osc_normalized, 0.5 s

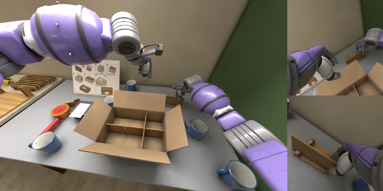R 698 -169 874, 0 0 -100, 100 -4 0, 31, tips 15 24 124, 23 69 125, 7 70 125, -10 41 66. L 538 45 1109, 6 -11 -99, -99 9 -7, 30, tips 15 -24 124, 23 -69 125, 7 -69 125, -10 -40 66. Base. Head 7 41. Camera 163 11 1338, 75 10 -66, 13 -99 0

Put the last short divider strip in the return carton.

[-0.001, -0.001, -0.037, 0.000, 0.000, 0.000, 0.51, -0.001, 0.025, 0.000, 0.000, -0.031, 0.000, 0.000, -0.031, 0.000, 0.000, 0.000, 0.000, 0.000, 0.000, 0.000, 0.000, 0.000, 0.000, 0.37, 0.000, 0.000, 0.000, 0.000, 0.000, 0.000, 0.000, 0.000, 0.000, 0.000, 0.000, 0.000, 0.000, 0.000, 0.000, 0.000, 0.000]
